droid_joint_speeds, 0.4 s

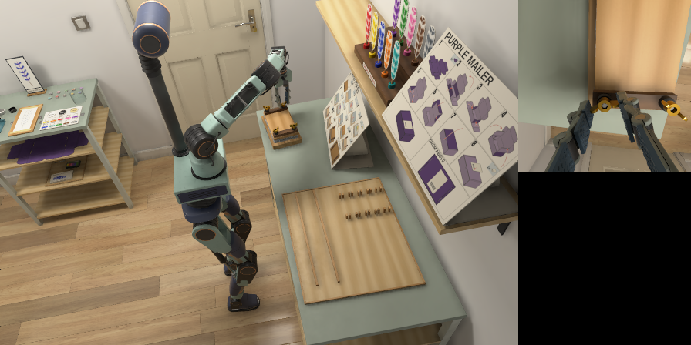R joints -22 63 53 73 -51 67 -35, 427 466 111, 0 0 -100, -93 -38 0, 36. Torso joints 425. Base. Camera 211 -1180 1399, 1 68 -73, 98 -15 -12

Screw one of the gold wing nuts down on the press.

[-0.19, -0.15, -0.39, -0.03, 0.37, -0.14, 2.05, 0.81, -0.002, 0.000, 0.000, 0.000]
